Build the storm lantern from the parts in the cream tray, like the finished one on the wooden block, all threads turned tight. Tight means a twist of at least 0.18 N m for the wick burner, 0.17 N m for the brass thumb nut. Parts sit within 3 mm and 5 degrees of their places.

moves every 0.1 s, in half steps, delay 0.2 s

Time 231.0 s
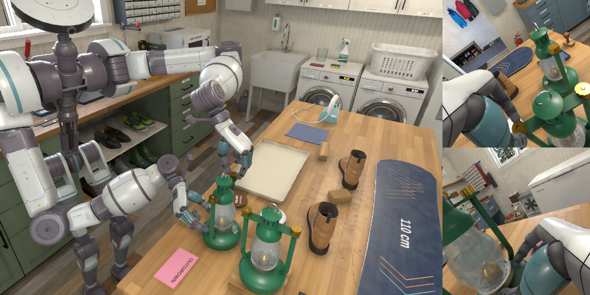C530 R497679432583548470467499406032t528522653i526594655m509554591e363693434 L516636445500600500412500547009t522463653i524422655m509445587e510576572

Lt497488498i504512497
Lt497487497i505513497
Lt497486497i504514496
Lt497485497i504514496
Lt498484498i503515496
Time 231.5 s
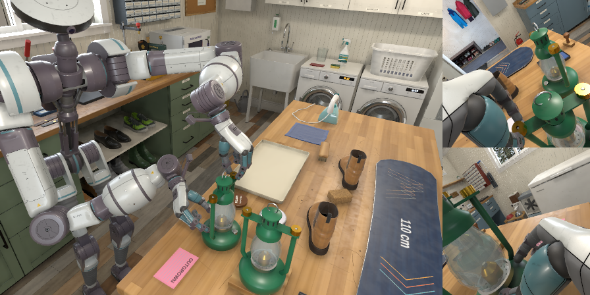C530 R497679432583548470467499406032t528522653i526594655m509554591e363693434 L516636445500600500412500547007t517461653i528423655m509445587e510576572

hold
Lt502485498i500514496
Lt497497500i503503500
Lt495500500i505500500
Lt496502500i504498500
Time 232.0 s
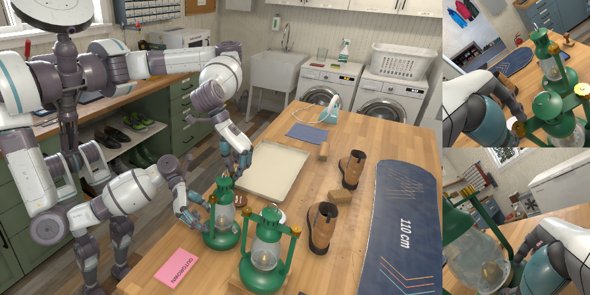C530 R497679432583548470467499406032t528522653i526594655m509554591e363693434 L516636445500600500412500547000t509456653i536428655m509445587e510575572

Lt500505500i499495500
Lt508508500i492492500
Lt514509500i486492500
Lt515507500i486494500
Lt510501499i491500499
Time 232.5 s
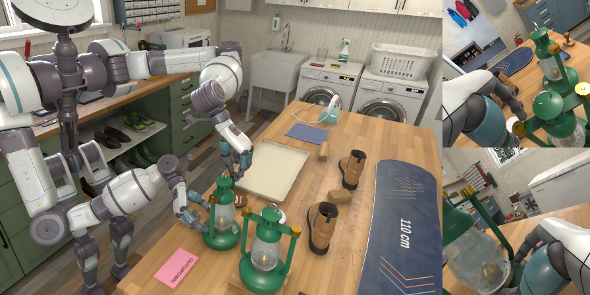C530 R497679432583548470467499406032t528522653i526594655m509554591e363693434 L516636445500600500412500547005t507460654i538424655m509445587e510576572

Lt505493498i496508498
Lt503487498i500513498
Lt499487498i501513498
Li503512498
Lt498488497i504512497
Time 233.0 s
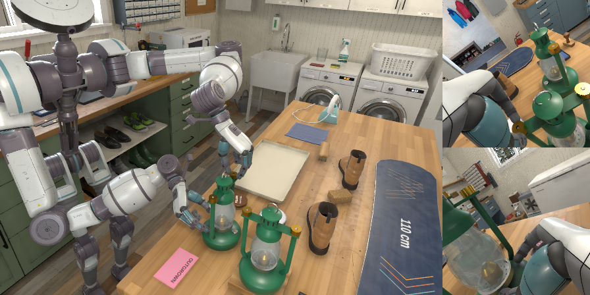C530 R497679432583548470467499406032t528522653i526594655m509554591e363693434 L516636445500600500412500547009t521463653i523423655m509445587e510576572

Lt498487497i505513496
Lt497486497i505513496
Lt497485497i504514496
Lt498484498i504514497
Lt499484498i502514496
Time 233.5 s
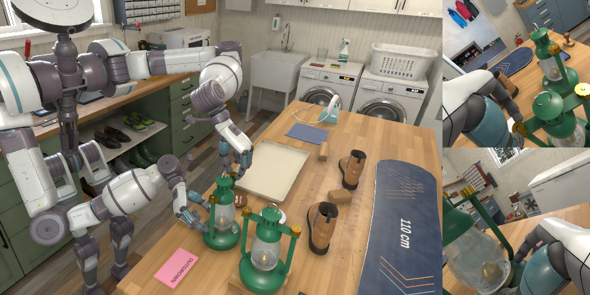C530 R497679432583548470467499406032t528522653i526594655m509554591e362693434 L516636445500600500412500547007t516461653i529424655m509445587e510576572

Li501514496
Lt497497500i503503500
Lt496500500i504501500
Lt495501500i504499500
Lt498503500i501497500
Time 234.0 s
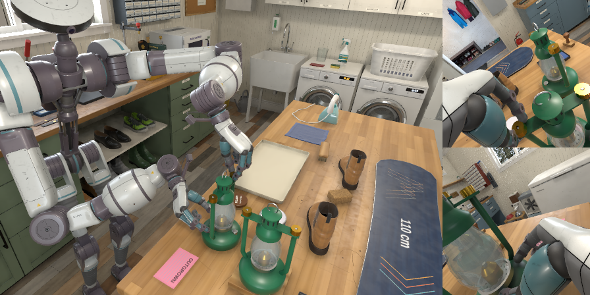C530 R497679432583548470467499406032t528522653i526594655m509554591e363693434 L516636445500600500412500547000t507456653i538428656m509445587e510575572

Lt505507500i495493500
Lt512509500i488491500
Lt516508500i485493500
Lt513503499i489498499
Lt507496499i494505499
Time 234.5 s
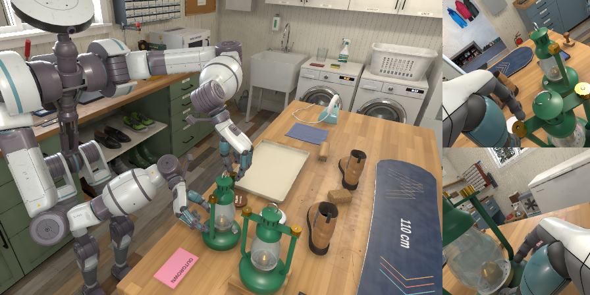C530 R497679432583548470467499406032t528522653i526594655m509554591e363693434 L516636445500600500412500547010t512463654i532421656m509445587e510576572

Lt503489498i499511498
Lt502487498i501513498
Lt499488497i502513497
Lt498488498i503512497
Lt497487497i504513496
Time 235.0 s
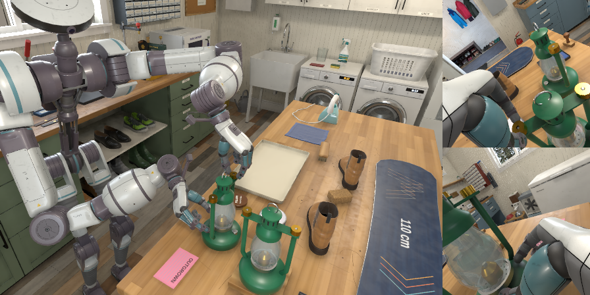C530 R497679432583548470467499406032t528522653i526594655m509554591e363693434 L516636445500600500412500547009t522463653i524423655m509445587e510576572

Lt497486497i505513496
Lt497486497i505514496
Lt498485498i505514497
Lt498484498i503515497
Lt500484498i502515496
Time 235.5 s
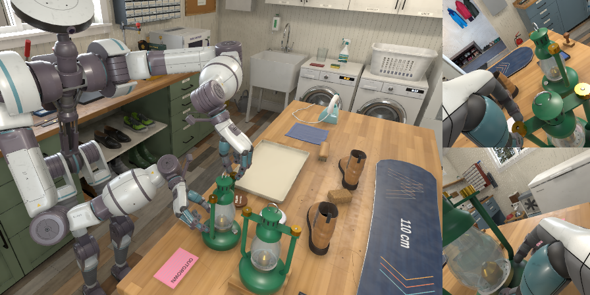C530 R497679432583548470467499406032t528522653i526594655m509554591e363693434 L516636445500600500412500547005t514460653i531425655m509445587e510576572

hold
Lt496498500i503502499
Lt495501500i504499500
Lt496502500i503498500
Lt502506500i498495500
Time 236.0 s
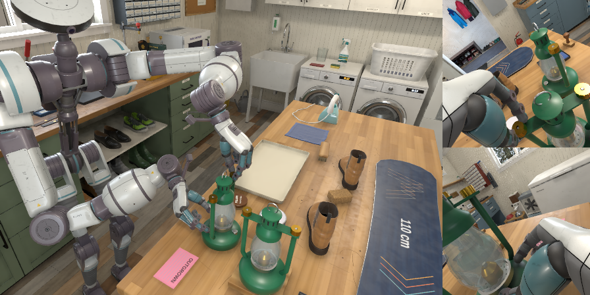C530 R497679432583548470467499406032t528522653i526594655m509554591e363693434 L516636445500600500412500547000t506456653i538429655m509445587e510575572

Lt510509500i491492500
Lt515509500i486492500
Lt514506500i487495500
Lt509499499i492501499
Lt504491498i497509498
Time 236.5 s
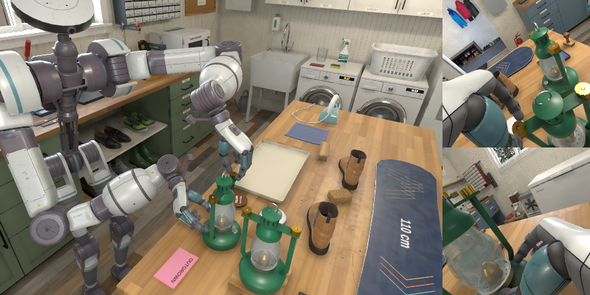C530 R497679432583548470467499406032t528522653i526594655m509554591e363693434 L516636445500600500412500547010t513463654i532421655m509445587e510576572

Lt502487497i500513497
Lt499487498i501513498
Li503512497
Lt498488497i504512497
Lt497487497i505513496
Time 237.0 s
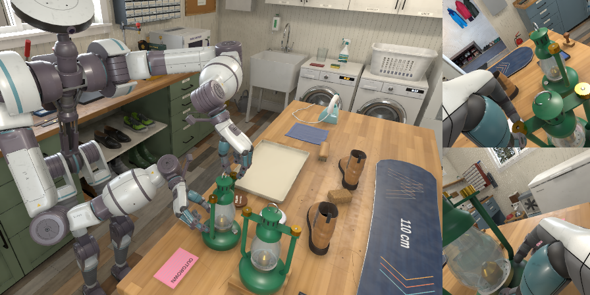C530 R497679432583548470467499406032t528522653i526594655m509554591e363693434 L516636445500600500412500547008t521463653i523423655m509445587e510576572

Lt497486497i505513496
Lt497485498i504514497
Lt498484498i504514497
Li502515497
Lt501485498i501515496
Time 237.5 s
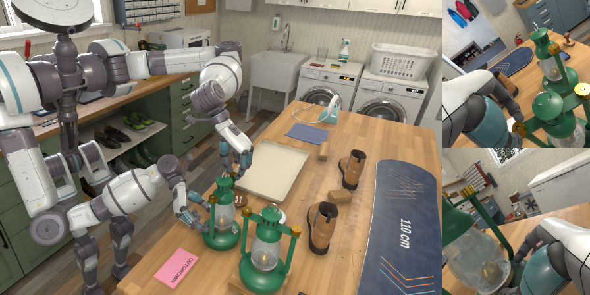C530 R497679432583548470467499406032t528522653i526594655m509554591e363693434 L516636445500600500412500547005t514460653i531425655m509445587e510576572

Lt497497499i503503499
Lt495500500i504500499
Lt496501500i504498500
Lt499504500i500496500
Lt507507500i494493500
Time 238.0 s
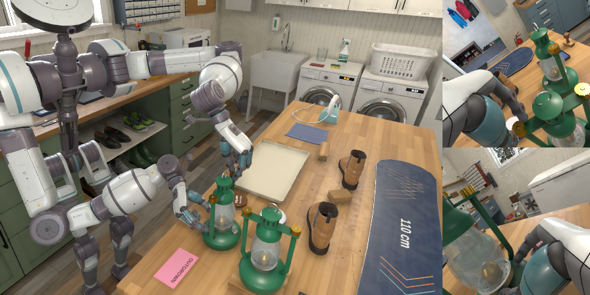C530 R497679432583548470467499406032t528522653i526594655m509554591e363693434 L516636445500600500412500547000t505456653i539429655m509445587e510576572

Lt513509500i487492500
Lt516508500i486493500
Lt511502499i490499499
Lt506494499i495506499
Lt502488498i499512498
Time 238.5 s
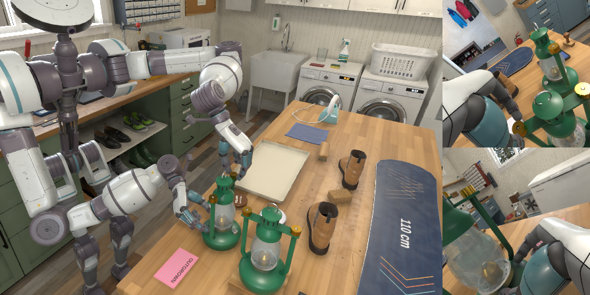C530 R497679432583548470467499406032t528522653i526594655m509554591e363693434 L516636445500600500412500547013t518465653i527419655m509445587e510576572

Lt502487498i501513498
Lt499488497i502512497
Lt498488497i503512497
Lt497487497i505513496
Lt496486497i505513496
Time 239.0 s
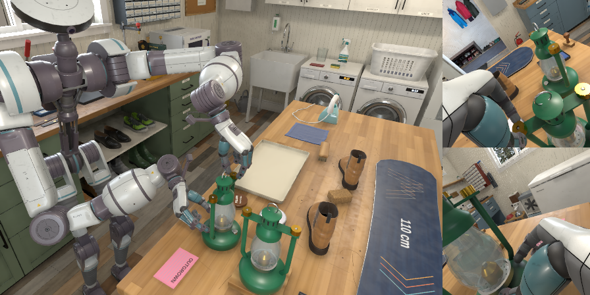C530 R497679432583548470467499406032t528522653i526594655m509554591e363693434 L516636445500600500412500547008t521462653i524423655m509445587e510576572

Lt497485497i505514496
Lt498485498i504514497
Lt499484498i503515497
Li501515496
Lt502485498i500514496
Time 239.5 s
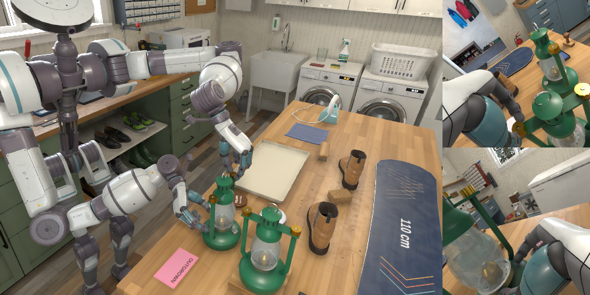C530 R497679432583548470467499406032t528522653i526594655m509554591e363693434 L516636445500600500412500547003t512459653i533426656m509445587e510576572

Lt496498500i504502499
Lt495501500i505499500
Lt497503500i502497500
Lt503507500i496494500
Lt511509500i490491500
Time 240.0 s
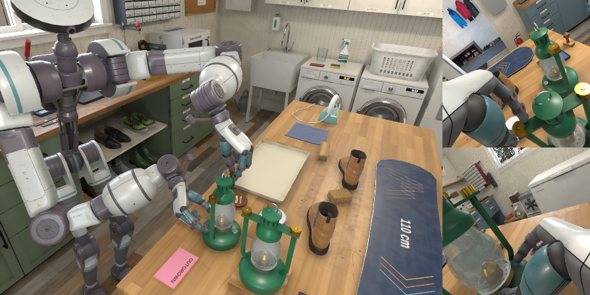C530 R497679432583548470467499406032t528522653i526594655m509554591e363693434 L516636445500600500412500547000t504456653i541429655m509445587e510576572

Lt516509500i486492500
Lt513505500i488496500
Lt508498499i493503499
Lt504490498i498510498
Lt502486497i500514497
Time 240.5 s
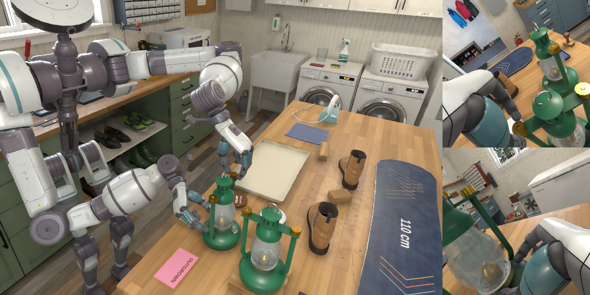C530 R497679432583548470467499406032t528522653i526594655m509554591e363693434 L516636445500600500412500547013t520466653i525419655m509445587e510576572

Lt499488497i502513497
Lt498488497
Lt497488498i504512497
Lt497487498i505513497
Lt497486498i505513497
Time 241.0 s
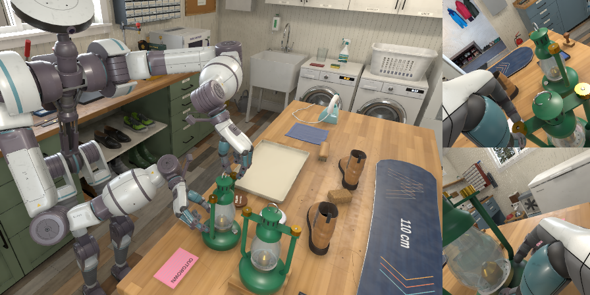C530 R497679432583548470467499406032t528522653i526594655m509554591e363693434 L516636445500600500412500547008t520462653i524423655m509445587e510576572

Lt497485497i504514496
Lt498484497i503514496
Lt499484498i502515496
L505506498
Lt497497500i503503500
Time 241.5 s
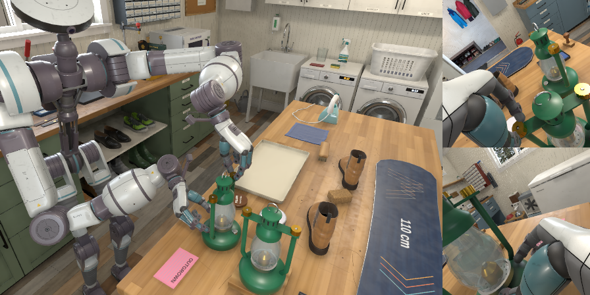C530 R497679432583548470467499406032t528522653i526594655m509554591e363693434 L516636445500600500412500547002t510458653i534426655m509445587e510575572

Lt495500500i504500500
Lt496502500i504499500
Lt501505500i500496500
Lt508508500i492492500
Lt514509500i486491500
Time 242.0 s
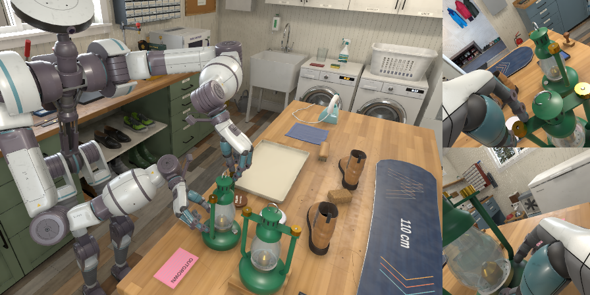C530 R497679432583548470467499406032t528522653i526594655m509554591e363693434 L516636445500600500412500547000t504457653i541428655m509445587e510576572

Lt515507500i486493500
Lt510501499i491500499
Lt506493498i497508498
Lt503487497i500513497
Lt499487498i501513498
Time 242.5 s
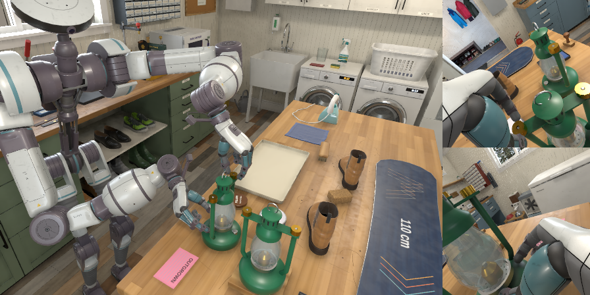C530 R497679432583548470467499406032t528522653i526594655m509554591e363693434 L516636445500600500412500547013t520466653i525419655m509445587e510576572

Li502512498
Lt497488497i503512497
Lt497487497i504513496
Lt497486497i505513496
Lt497485497i505514496
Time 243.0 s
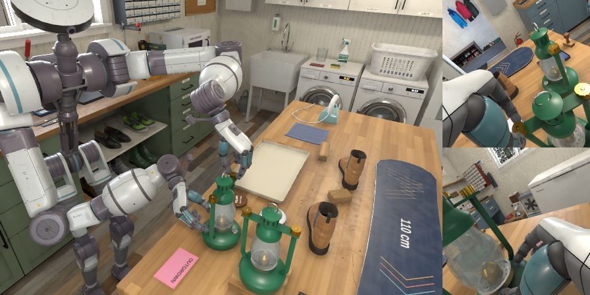C530 R497679432583548470467499406032t528522653i526594655m509554591e363693434 L516636445500600500412500547008t519462653i525423656m509445587e510576572

Lt498484498i505514497
Lt499484498i503515497
Lt501485498
Lt497496500i503504500
Lt496499500i504501499
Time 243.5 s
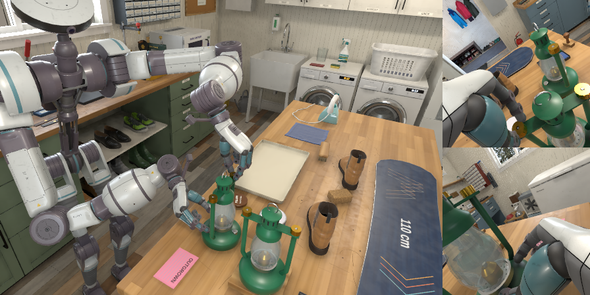C530 R497679432583548470467499406032t528522653i526594655m509554591e363693434 L516636445500600500412500547002t510458653i535427656m509445587e510576572

Lt495500500i505499499
Lt498503499i501497499
Lt505507500i495493500
Lt512509500i488491500
Lt516508500i486493500
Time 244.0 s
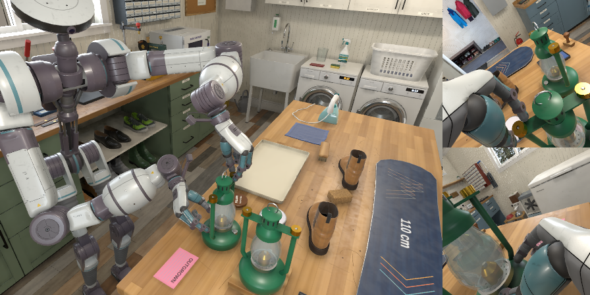C530 R497679432583548470467499406032t528522653i526594655m509554591e363693434 L516636445500600500412500547001t504457653i540427655m509445587e510576572

Lt512503500i489498500
Lt507496499i494505499
Lt503489498i499511498
Lt502487497i501513497
Lt499488497i502513497
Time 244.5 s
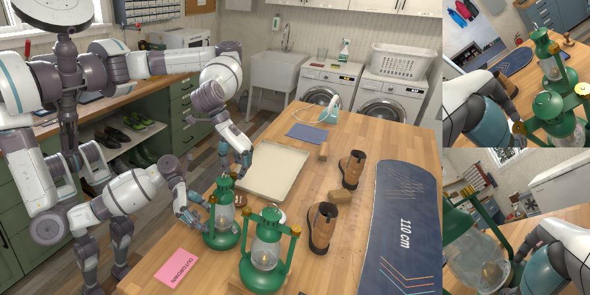C530 R497679432583548470467499406032t528522653i526594655m509554591e363693434 L516636445500600500412500547010t521464653i524421655m509445587e510576572

Lt498488497i503512497
Lt497487497i504512497
Lt497486498i505513497
Lt497485498i505513497
Lt498485498i505514497
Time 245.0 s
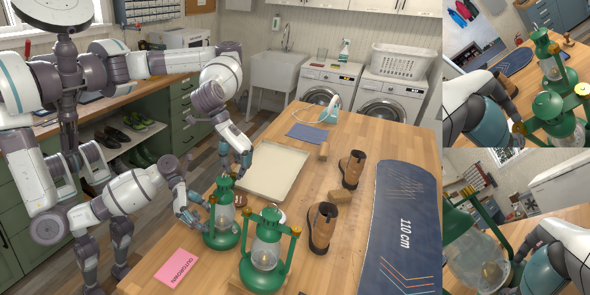C530 R497679432583548470467499406032t528522653i526594655m509554591e362693434 L516636445500600500412500547008t518462653i527423655m509445587e510576572

Lt499484497i503515496
Lt500485498
Lt502486498i499514496
Lt497498500i503502500
Lt495501500i505499500
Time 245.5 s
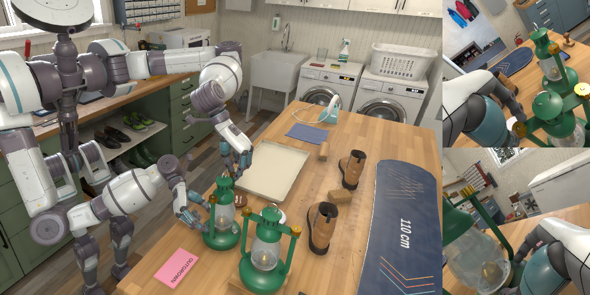C530 R497679432583548470467499406032t528522653i526594655m509554591e363693434 L516636445500600500412500547000t508456653i536428655m509445587e510576572

Lt496502500i503498500
Lt502505500i498495500
Lt510508500i491492500
Lt515509500i486492500
Lt514506499i487495499
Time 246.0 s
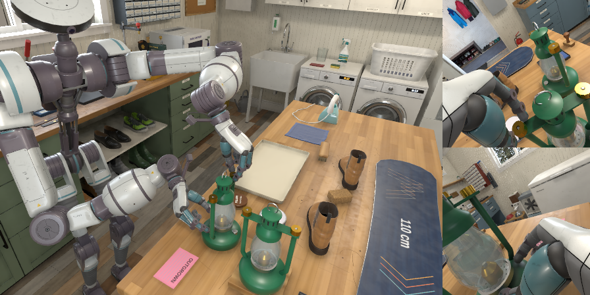C530 R497679432583548470467499406032t528522653i526594655m509554591e363693434 L516636445500600500412500547003t506459653i539426655m509445587e510576572

Lt509499499i492501499
Lt504492498i497509498
Lt502487498i500513498
Lt499488498i501513498
Li503512497
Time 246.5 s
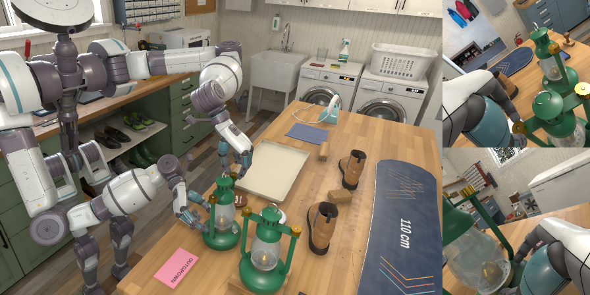C530 R497679432583548470467499406032t528522653i526594655m509554591e363693434 L516636445500600500412500547009t521463653i524422655m509445587e510576572

Lt498488497
Lt497487497i505513496
Lt497486497i505513496
Lt497485498i505514497
Lt498484498i504514497
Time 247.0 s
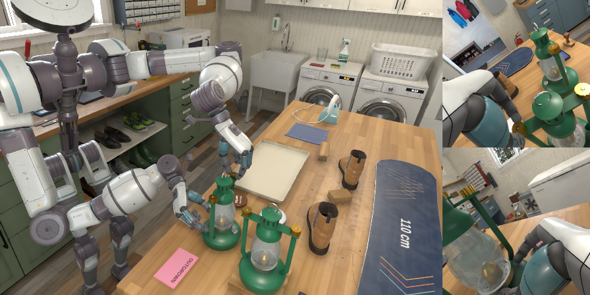C530 R497679432583548470467499406032t528522653i526594655m509554591e362693434 L516636445500600500412500547007t517462653i527424655m509445587e510576572

Li503515497
Lt501485498
Lt497497500i503503499
Lt496500500i504500499
Lt495501500i504499500
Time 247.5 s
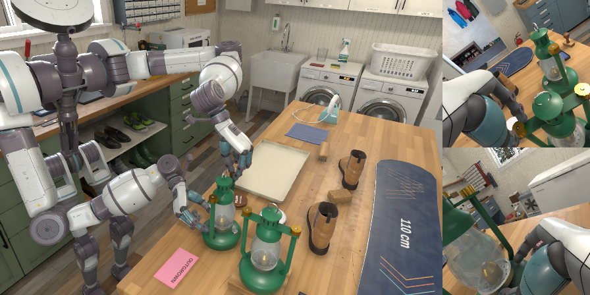C530 R497679432583548470467499406032t528522653i526594655m509554591e363693434 L516636445500600500412500547000t508456653i537429656m509445587e510576572

L505506498t499504500i500496500
Lt506507500i494493500
Lt514509500i488491500
Lt516508500i486493500
Lt511502499i489499499
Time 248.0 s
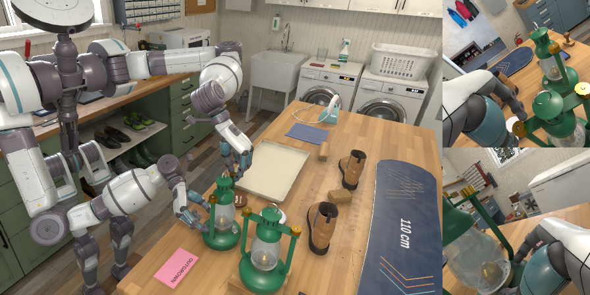C530 R497679432583548470467499406032t528522653i526594655m509554591e363693434 L516636445500600500412500547006t508460653i536424655m509445587e510576572

Lt506494499i495506499
Lt503488498i500512498
Lt502487498i501513498
Lt499488497i502512497
Lt498488497i503512497
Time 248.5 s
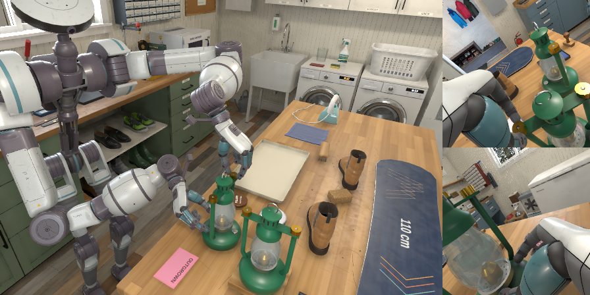C530 R497679432583548470467499406032t528522653i526594655m509554591e363693434 L516636445500600500412500547009t521463653i524422655m509445587e510576572

Lt497487497i505513496
Lt497486497i505513496
Lt497485497i505514496
Lt498485498i504514497
Lt499484498i503514497
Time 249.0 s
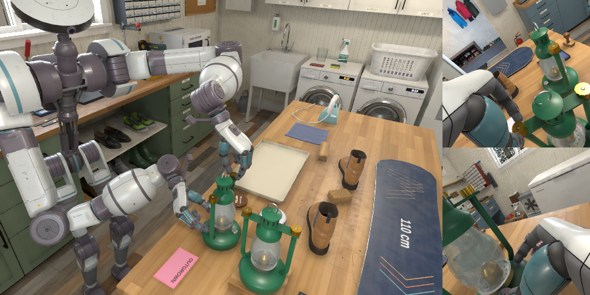C530 R497679432583548470467499406032t528522653i526594655m509554591e363693434 L516636445500600500412500547006t515461653i529424655m509445587e510576572

Li501514496
Lt502486498i499514496
Lt496499500i503501500
Lt495501500i504498500
Lt497503500i502497500
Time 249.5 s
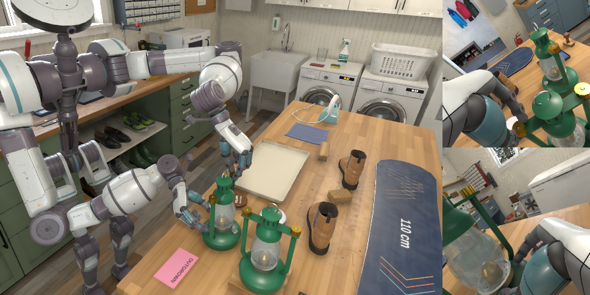C530 R497679432583548470467499406032t528522653i526594655m509554591e363693434 L516636445500600500412500547000t508455653i538430655m509445587e510576572

Lt503507500i496494500
Lt511509500i490492500
Lt516509500i486492500
Lt513504500i488496500
Lt508497499i493503499
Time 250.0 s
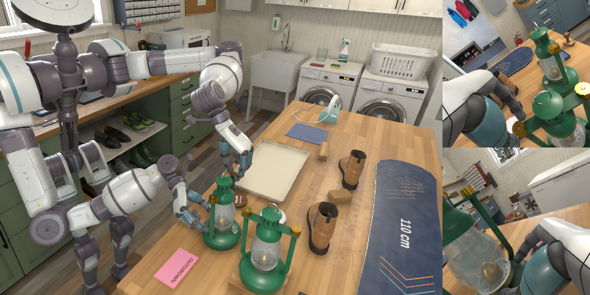C530 R497679432583548470467499406032t528522653i526594655m509554591e363693434 L516636445500600500412500547009t511463653i534422655m509445587e510576572

Lt504490498i498510498
Lt502487497i500513497
Lt499488497i502513497
Lt498488498
Lt497488498i504512497
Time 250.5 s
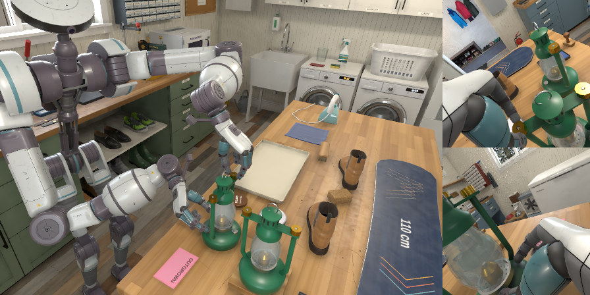C530 R497679432583548470467499406032t528522653i526594655m509554591e363693434 L516636445500600500412500547008t521463653i523423655m509445587e510576572

Lt497487498i505513497
Lt497486497i505513496
Lt498485497i505514496
Lt498484498i503514497
Li502515497
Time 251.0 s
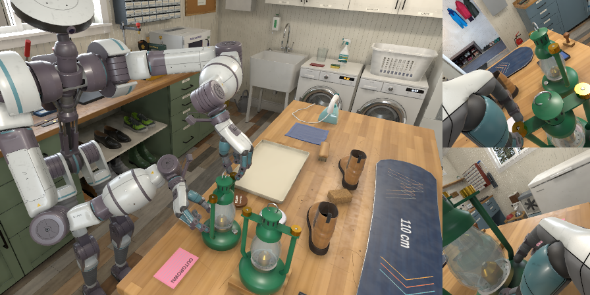C530 R497679432583548470467499406032t528522653i526594655m509554591e363693434 L516636445500600500412500547006t514460653i530425655m509445587e510576572

Lt501485498
Lt496497499i503503499
Lt495500500i504500499
Lt496502500i504498499
Lt501505500i500495500
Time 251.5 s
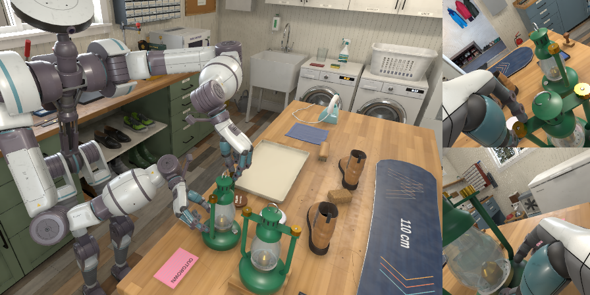C530 R497679432583548470467499406032t528522653i526594655m509554591e363693434 L516636445500600500412500547000t507456653i537429656m509445587e510576572

Lt508508500i492492500
L503504497t514509500i486492500
Lt515507500i486494500
Lt510501500i491500500
Lt506493499i497508499
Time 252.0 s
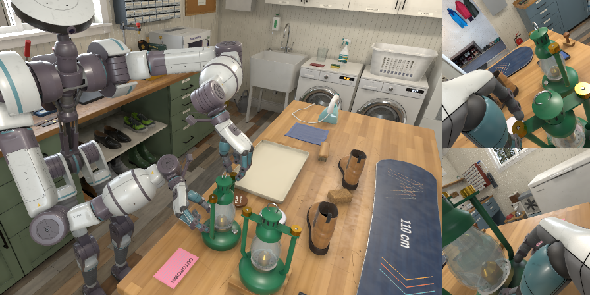C530 R497679432583548470467499406032t528522653i526594655m509554591e363693434 L516636445500600500412500547009t512463653i533421655m509445587e510576572

Lt503487498i500513498
Lt499487497i501513497
Li502512497
Lt497488497i503512497
Lt497487497i504513496
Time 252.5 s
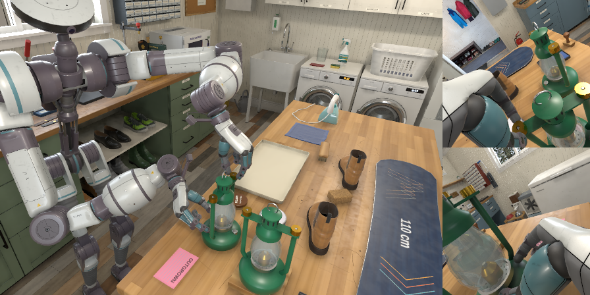C530 R497679432583548470467499406032t528522653i526594655m509554591e363693434 L516636445500600500412500547008t521462653i524423655m509445587e510576572

Lt497486497i505513496
Lt497485497i505514496
Lt498484498i505514497
Lt499484498i503515497
hold
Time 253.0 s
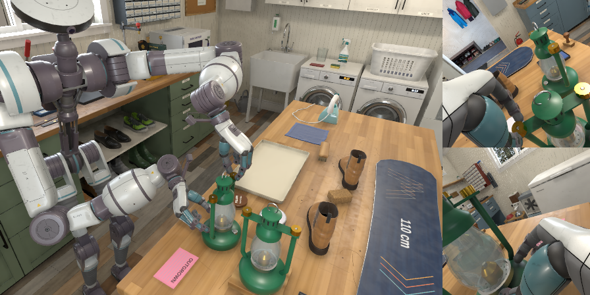C530 R497679432583548470467499406032t528522653i526594655m509554591e363693434 L516636445500600500412500547005t513460653i531425655m509445587e510576572

Lt497496500i503504500
Lt496499500i504501499
Lt495500500i505499499
Lt498503499i501497499
Lt504507500i495493500
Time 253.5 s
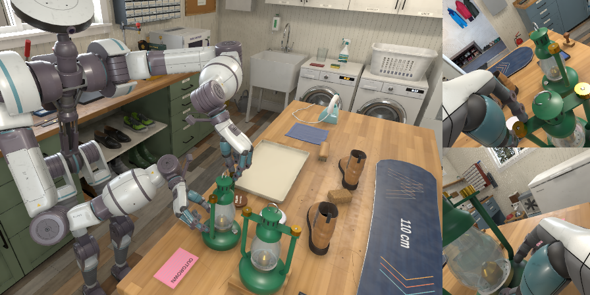C530 R497679432583548470467499406032t528522653i526594655m509554591e363693434 L516636445500600500412500547000t507456654i538429656m509445587e510576572

Lt512509500i488492500
Lt516508500i486493500
Lt513503500i489498500
Lt507496499i494505499
Lt503489498i499511498
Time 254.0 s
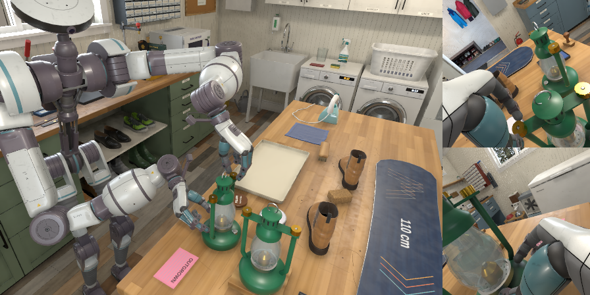C530 R497679432583548470467499406032t528522653i526594655m509554591e363693434 L516636445500600500412500547011t515464653i530420655m509445587e510576572

Lt502487497i501513497
Lt499488497i502513497
Lt498488497i503512497
Lt497487497i504513497
Lt497486498i505513497
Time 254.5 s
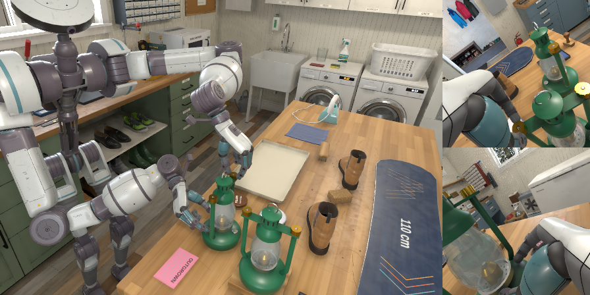C530 R497679432583548470466499406032t528522653i526594655m509554591e363693434 L516636445500600500412500547009t521463653i524423655m509445587e510576572

Lt497485498i505513497
Lt497485498i504514497
Lt499484497i503515496
Lt500485498
Lt502485498i500514496
